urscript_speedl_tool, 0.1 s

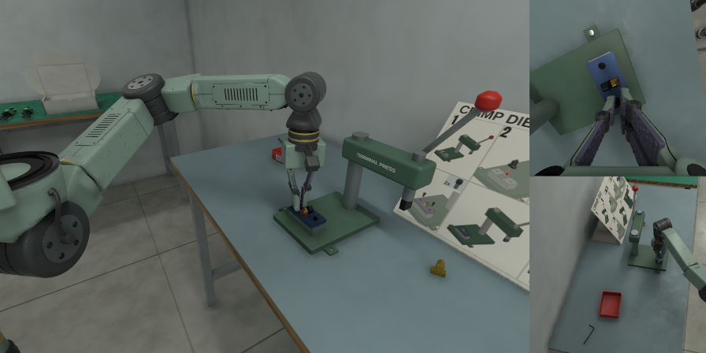R 79 349 543, 0 100 0, -99 0 -12, 7. Base. Camera 416, 0 47 88, 100 1 0

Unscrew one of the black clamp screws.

speedl(in_tool([0.004, 0.003, -0.001, 0.03, -0.01, 1.61]), a=5)
rq_move(226)
set_base([0.000, 0.000, 0.00])
